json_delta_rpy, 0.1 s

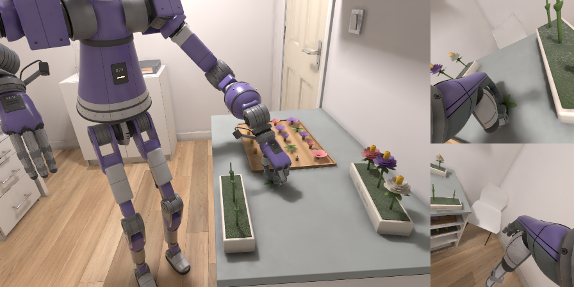R 379 -302 273, 0 0 -100, 100 0 0, 96, tips 15 -12 123, 21 106 124, 4 106 125, -13 107 122. L 533 253 11, 0 0 -100, -100 8 0, 0, tips 17 -35 106, 19 -56 108, 6 -44 68, -10 -41 61. Base. Camera 994 -301 542, -72 52 -47, 61 79 -6

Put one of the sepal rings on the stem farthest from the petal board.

{"left": {"position": {"x": 0.0, "y": -0.2, "z": 0.4}, "index": {"index_x": 1.0, "index_y": 0.7, "index_z": -0.5}}}
